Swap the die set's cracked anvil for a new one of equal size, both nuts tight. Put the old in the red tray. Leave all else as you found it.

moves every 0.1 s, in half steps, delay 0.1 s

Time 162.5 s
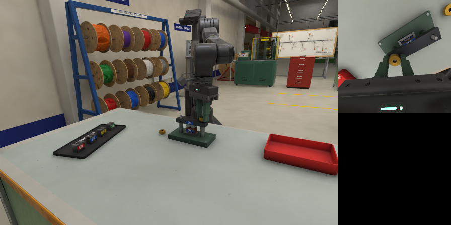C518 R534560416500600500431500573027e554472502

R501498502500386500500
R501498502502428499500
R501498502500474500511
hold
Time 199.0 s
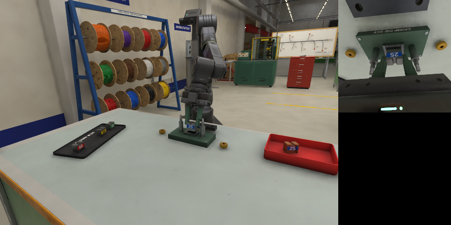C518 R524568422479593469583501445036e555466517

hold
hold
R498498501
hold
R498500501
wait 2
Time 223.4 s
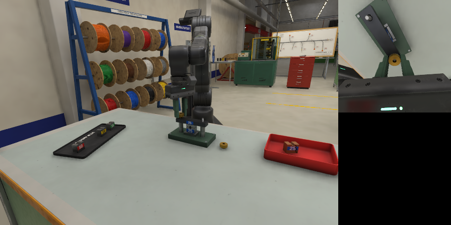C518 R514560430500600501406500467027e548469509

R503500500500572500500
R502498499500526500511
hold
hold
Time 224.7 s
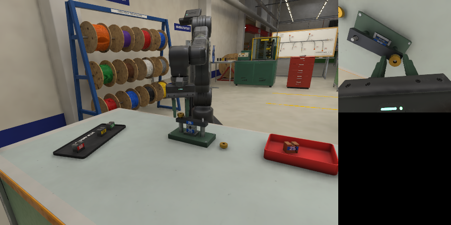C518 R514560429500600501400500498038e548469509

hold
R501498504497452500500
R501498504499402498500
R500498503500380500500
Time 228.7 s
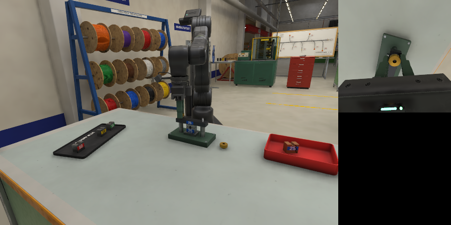C518 R514560429500600500543500590027e548469509

R501500502500622500500
R501500502501622502500
R501500502501620502500
R501500502500620500500
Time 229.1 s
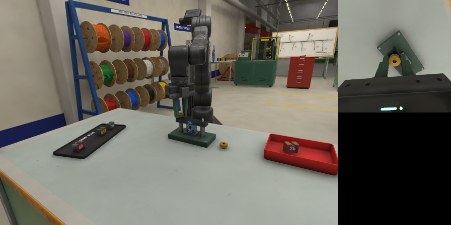C518 R514560429500600501597500522027e548469509

R501500502498622501500
R501500502500622503500
R501500502500620500500
R501500502500620500500
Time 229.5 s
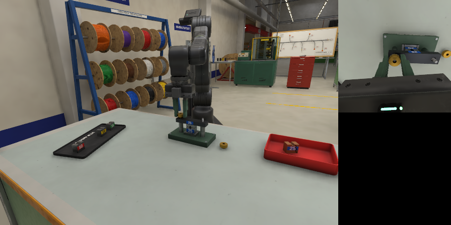C518 R514560429500600500578500438027e548469509

R500500503501622502500
R500500503500622500500
R500500503500620500500
R500500503501620502500
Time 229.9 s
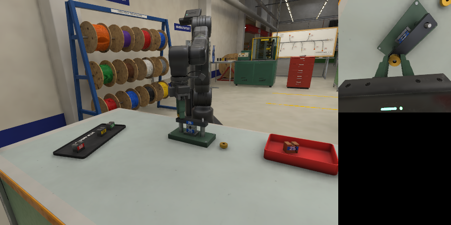C518 R514560429500600500500500400027e548469509

R500500503500622500500
R501500504500622500500
R501500504500620500500
R501500504500620500500
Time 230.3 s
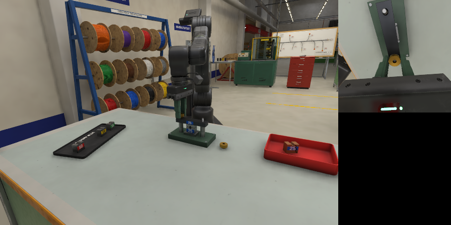C518 R514560429500600500422500438027e548469509

R501500504500614500500
R501500504500572500500
R501500504500526500511
hold
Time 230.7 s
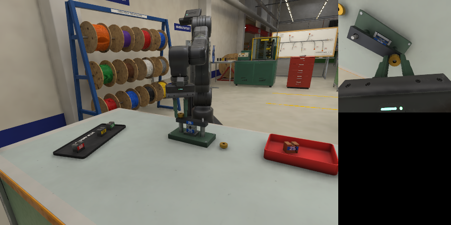C518 R514560429500600500400500498027e548469509

hold
hold
R501498502
hold
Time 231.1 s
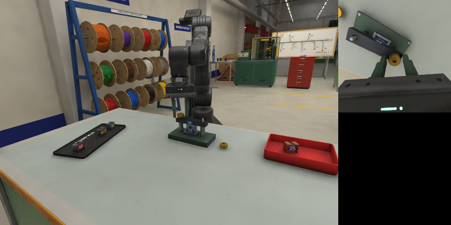C518 R514560430500600500400500498038e548469510

hold
hold
R501498502500450500500
R501498502500400500500
R501498502500382500500
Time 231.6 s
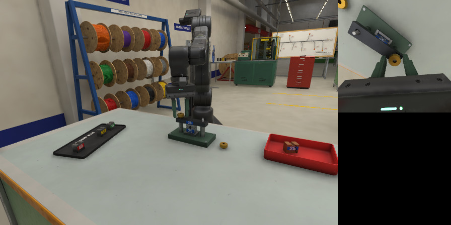C518 R514560429500600500407500463038e548469509

R501498502500380500500
R501498502500378500500
R500498503500378500500
R500500503500380500500
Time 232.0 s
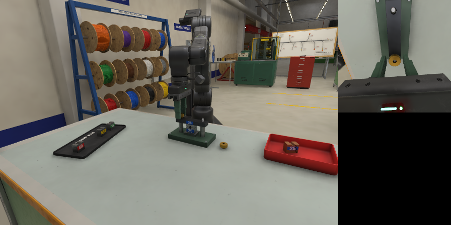C518 R514560429500600500471500404038e548469509

R501500502500380500500
R501498502500380500500
R501498502500378500500
R501498504500378500500
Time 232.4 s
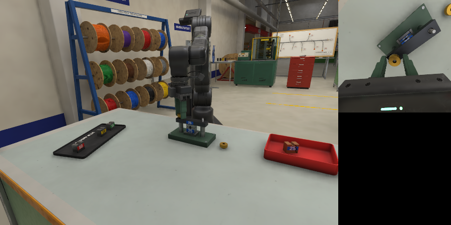C518 R514560429500600500557500418038e548469509

R502498503500380500500
R501498502500380500500
R501498502500380500500
R500500503500380500500
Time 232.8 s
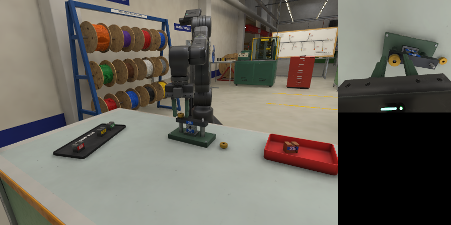C518 R514560429500600500600500493038e548469509

R500498503500378500500
R501498502500378500500
R501498502500380500500
R501500502500380500500
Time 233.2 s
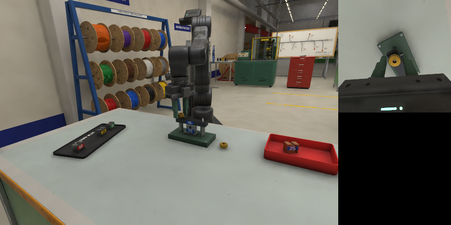C518 R514560429500600500568500573038e548469509

R501500502500378500500
R501498502500378500500
R501498502500388500462
R501498502500430500500
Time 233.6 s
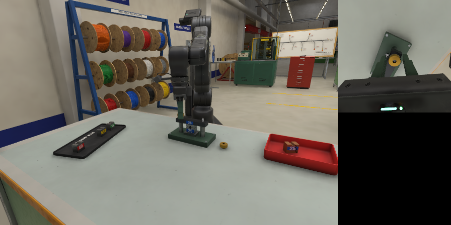C518 R514560429500600501487499599038e548469509

R501498502500474500500
hold
hold
hold
R500498503498508501500
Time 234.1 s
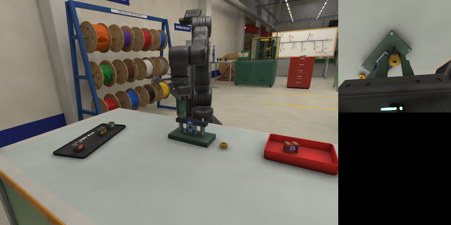C518 R514560429500600501475499597027e548469509

R500498503498550501500
R500498503500596500500
R501498502500616500500
R501498502498620501500
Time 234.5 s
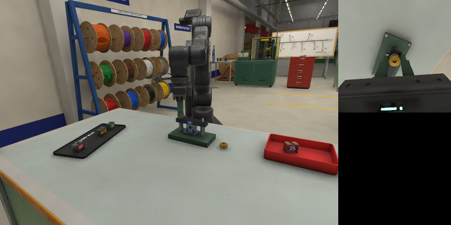C518 R514560429500600501533499595027e548469509

R501498502498622501500
R500498503500622500500
R500498503500620500500
R501498504498620501500
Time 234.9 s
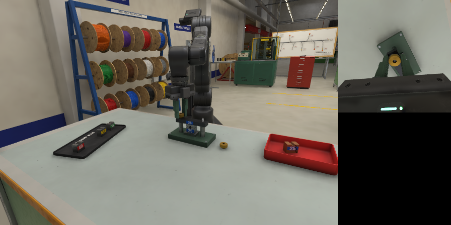C518 R514560429500600500594500533027e548469509

R501498504498620501500
R501498504500622500500
R501498504501622502500
R501498504501620502500
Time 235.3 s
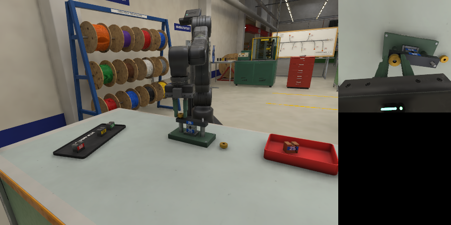C518 R514560429500600500585500447027e548469509

R502498503500620500500
R502498503500622500500
R502498503500622500500
R502498503500620500500
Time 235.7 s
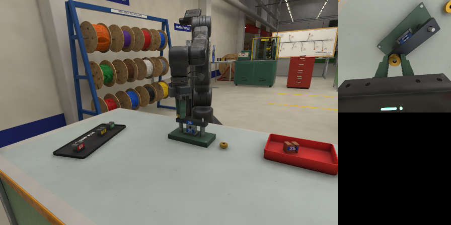C518 R514561429500600500511500401027e548469509

R501498504500620500500
R501498504500622500500
R502498503500622500500
R502498503500620500500
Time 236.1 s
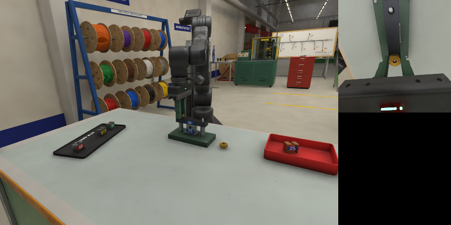C518 R514561429500600500429500430027e548469509

R502498503500620500500
R501498502500614500500
R501498502500572500500
R501498502500526500511
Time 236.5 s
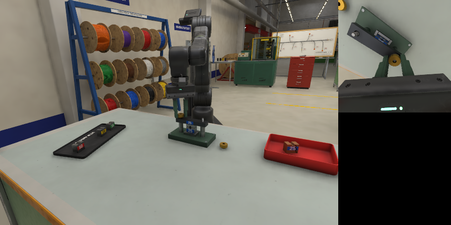C518 R514561429500600500400500497027e548469509

hold
hold
hold
R501500504
hold
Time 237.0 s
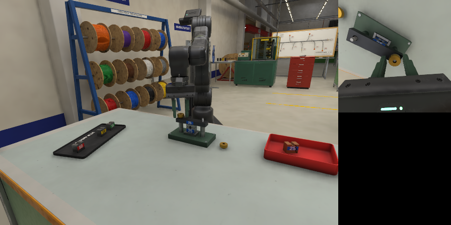C518 R514561429500600500400500498038e548469509

hold
R501498502
hold
R501498502500492500500
R501498502500452500500
R501498502500408500500
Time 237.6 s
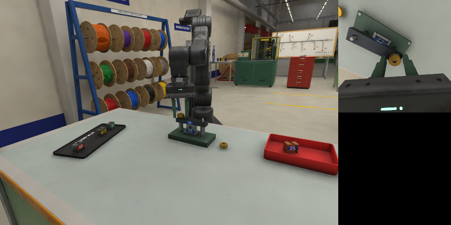C518 R514561429500600500400500492038e548469509

R501498502500386500500
R501500502500382500500
R500500503500380500500
R500498503500380500500
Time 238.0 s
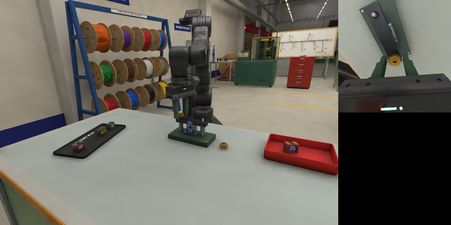C518 R514561429500600500439500421038e548469509

R501498502500382500500
R501498502500382500500
R501498502500382500500
R500498503500382500500
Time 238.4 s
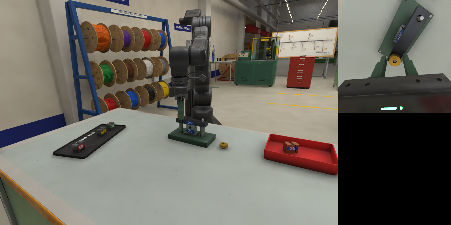C518 R514561429500600500523500403038e548469509

R501498502502382499500
R502498503502380499500
R502500503500380500500
R500500503500382500500
